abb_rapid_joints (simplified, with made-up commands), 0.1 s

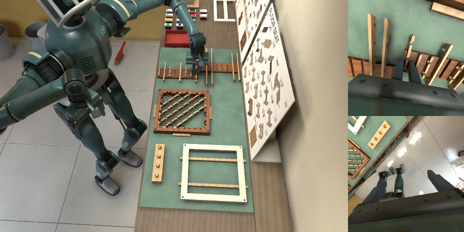R joints 128 66 -98 113 -65 108 -130, 360 -298 1188, 0 0 -100, 0 -100 0, 110. L joints 72 76 -90 107 -99 75 -28, 390 389 886, -1 0 -100, -87 -49 1, 14. Torso joints 431. Base. Camera 972 -673 2057, -35 51 -79, 84 55 -2
T_ROB_R: MoveAbsJ [128.3,65.8,-98.2,113.0,-64.5,108.1,-129.6], v10, fine, tool0;
T_ROB_R: g_MoveTo 110.0;
T_ROB_L: MoveAbsJ [72.3,76.4,-90.4,107.3,-99.1,75.0,-28.2], v10, fine, tool0;
T_ROB_L: g_MoveTo 13.7;
Set_torso [431.2];
Set_base [0.0,0.0,0.0];

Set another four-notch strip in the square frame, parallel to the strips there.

T_ROB_L: g_MoveTo 0.1;
Set_base [-0.1,-0.3,0.0];
